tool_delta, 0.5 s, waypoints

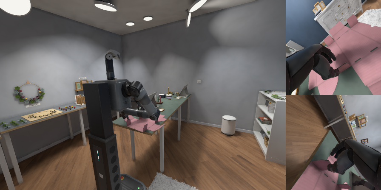R -220 553 1328, 26 91 34, -79 0 61, 32, tips 17 23 124, 26 71 124, 6 71 124, -13 40 67. L -52 548 1529, 0 100 0, -78 0 62, 32, tips 17 -23 123, 26 -71 125, 6 -71 125, -13 -40 67. Base. Camera 649, -1 20 98, 100 4 0

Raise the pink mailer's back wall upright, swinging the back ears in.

R500500544500500500501t500501500i500500500m500500500r500500501 L499500544500500500500t500500500i500500500m500500499r500500500 B500500500
